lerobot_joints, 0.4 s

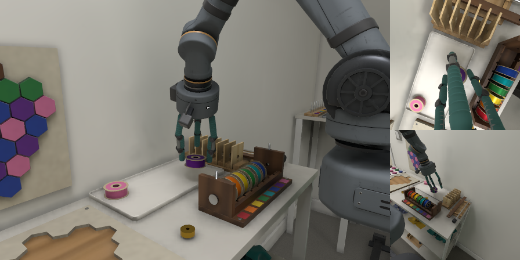R joints -74 76 25 120 -49 30 52, 495 52 79, 26 -30 -92, -44 -88 16, 68. Torso joints 736. Base. Camera 53 609 308, 61 -76 -23, -78 -63 0
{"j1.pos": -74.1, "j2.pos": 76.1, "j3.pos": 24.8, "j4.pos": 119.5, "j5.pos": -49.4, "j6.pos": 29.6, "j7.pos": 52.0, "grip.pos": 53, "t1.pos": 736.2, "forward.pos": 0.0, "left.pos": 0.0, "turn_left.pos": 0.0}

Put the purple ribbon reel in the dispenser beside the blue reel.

{"j1.pos": -54.2, "j2.pos": 75.5, "j3.pos": 7.0, "j4.pos": 125.0, "j5.pos": -21.8, "j6.pos": 42.5, "j7.pos": 15.1, "grip.pos": 50, "t1.pos": 736.1, "forward.pos": 0.0, "left.pos": -0.1, "turn_left.pos": 0.0}
